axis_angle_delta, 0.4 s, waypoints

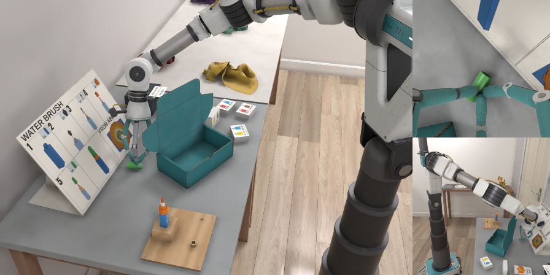R 565 -430 22, 15 28 -95, -22 -93 -30, 5, tips 0 -13 198, 8 5 197, -3 2 196. Base. Camera 601 629 893, -20 -78 -60, -97 25 0

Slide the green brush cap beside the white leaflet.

position: 0.0 0.0 0.1; rotation: -0.82 0.52 -0.23 2.1; gripper: 3.1; thumb: 0.0 -1.0 0.1; index: 1.1 0.7 0.2; middle: -1.6 0.9 0.3
base: 0.0 0.0 0.0
